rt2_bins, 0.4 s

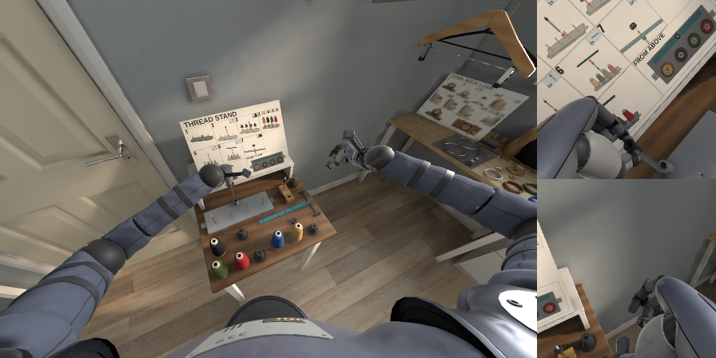R 599 -291 272, 29 50 -82, 87 -50 0, 19, tips 17 23 106, 17 70 108, 7 44 74, -10 40 66, -22 39 60. L 599 99 175, 6 -5 -100, -100 0 -6, 2, tips 19 -34 124, 16 -57 125, 6 -45 63, -10 -43 56, -22 -42 50. Base. Camera 125 -8 765, 63 -7 -77, -10 -99 0

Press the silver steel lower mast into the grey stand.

0 128 128 128 128 128 128 205 128 128 128 128 128 128 128 128 128 128 128 128 128 128 128 128 128 134 128 128 128 255 126 129 128 128 128 128 128 128 128 128 128 128 128 128 128 128 128 128
